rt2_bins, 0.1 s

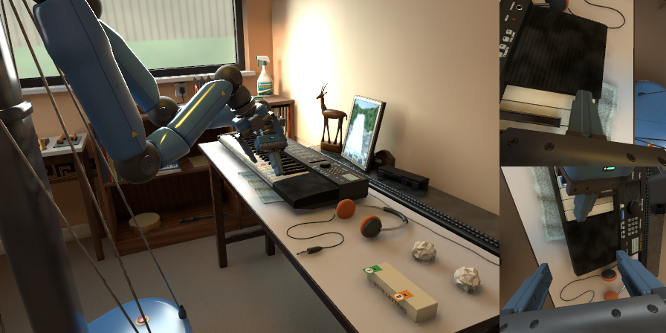R 517 -44 181, 46 -1 -89, 89 0 46, 94. L 579 19 77, 0 -63 -78, -100 0 0, 0. Base. Camera 160 -921 462, 30 89 -33, 94 -34 -5

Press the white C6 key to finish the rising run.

0 128 128 128 128 128 128 0 128 128 128 128 128 128 255 128 128 128
